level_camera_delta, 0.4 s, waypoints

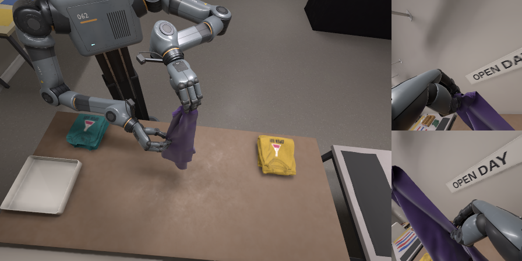R -62 655 324, 94 33 11, 12 -1 -99, 1, tips 18 39 123, 24 57 124, 6 56 125, -13 52 121. L 6 460 343, 24 85 -47, -43 53 73, 0, tips 17 -45 120, 25 -58 124, 6 -58 123, -13 -54 121. Base. Camera 1085, 6 87 49, 100 -7 0

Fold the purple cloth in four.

R499500501500500499499t500501500i500499500m500500499r500500500 L500498500500500500500t504483492i499514494m500506497r500500500 B500500500
